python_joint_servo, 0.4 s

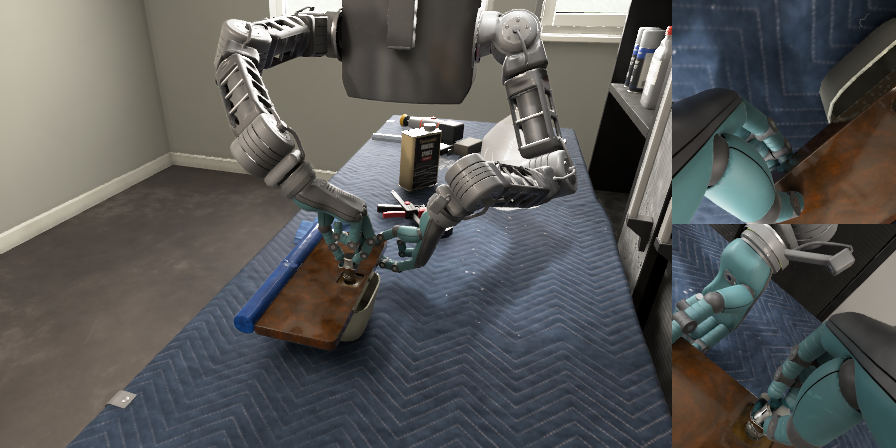R joints 91 9 -114 50 -27 57 99, 618 41 133, -1 13 -99, -15 98 12, 14, tips 16 32 125, 24 61 125, 6 62 126, -10 43 56. L joints 25 23 -25 96 65 -94 116, 498 63 80, -13 -95 -29, -4 -29 96, 19, tips 15 -33 124, 24 -66 126, 7 -67 126, -10 -41 66. Torso joints 285. Camera 1249 249 530, -84 -30 -46, -34 94 -1
right.servo_j([1.594, 0.151, -1.989, 0.865, -0.474, 0.996, 1.723])
right.gripper.move(0.014)
right.move_thumb(0.016, 0.032, 0.125)
right.move_index(0.024, 0.061, 0.125)
right.move_middle(0.006, 0.062, 0.126)
right.move_ring(-0.010, 0.043, 0.056)
left.servo_j([0.431, 0.393, -0.436, 1.684, 1.135, -1.648, 2.030])
left.gripper.move(0.019)
left.move_thumb(0.015, -0.033, 0.124)
left.move_index(0.024, -0.066, 0.126)
left.move_middle(0.007, -0.067, 0.126)
left.move_ring(-0.010, -0.041, 0.066)
torso.move(0.285)

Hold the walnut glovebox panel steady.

right.servo_j([1.587, 0.143, -1.989, 0.854, -0.474, 0.997, 1.719])
right.gripper.move(0.000)
right.move_thumb(0.017, 0.049, 0.119)
right.move_index(0.022, 0.051, 0.122)
right.move_middle(0.006, 0.053, 0.122)
left.gripper.move(0.002)
left.move_thumb(0.016, -0.042, 0.121)
left.move_index(0.023, -0.061, 0.124)
left.move_middle(0.006, -0.060, 0.123)
left.move_ring(-0.010, -0.041, 0.064)
